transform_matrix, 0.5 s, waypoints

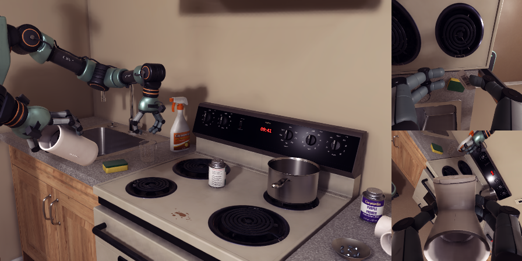R 626 73 309, -18 81 -55, 52 56 64, 63, tips 0 -41 145, 12 39 146, -12 39 146. L 423 512 192, -10 -9 -99, -7 -99 9, 40, tips 0 29 129, 12 -28 130, -12 -28 131. Camera 1486 -382 584, -65 72 -26, 74 67 1
right matrix: -0.832 0.524 -0.183 0.626 0.172 0.558 0.812 0.073 0.528 0.644 -0.554 0.309; gripper: 0.063; thumb: 0.000 -0.041 0.145; index: 0.012 0.039 0.146; middle: -0.012 0.039 0.146
left matrix: 0.993 -0.072 -0.096 0.423 -0.080 -0.993 -0.086 0.512 -0.090 0.093 -0.992 0.192; gripper: 0.040; thumb: 0.000 0.029 0.129; index: 0.012 -0.028 0.130; middle: -0.012 -0.028 0.131

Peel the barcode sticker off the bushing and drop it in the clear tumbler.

right matrix: -0.945 0.244 -0.218 0.614 -0.079 0.476 0.876 0.087 0.317 0.845 -0.430 0.307; gripper: 0.048; thumb: 0.000 -0.007 0.135; index: 0.012 0.010 0.140; middle: -0.012 0.010 0.140
left matrix: 0.936 0.160 -0.314 0.343 0.193 -0.978 0.077 0.597 -0.295 -0.133 -0.946 0.162; thumb: 0.000 0.029 0.130; index: 0.012 -0.029 0.130; middle: -0.012 -0.028 0.130
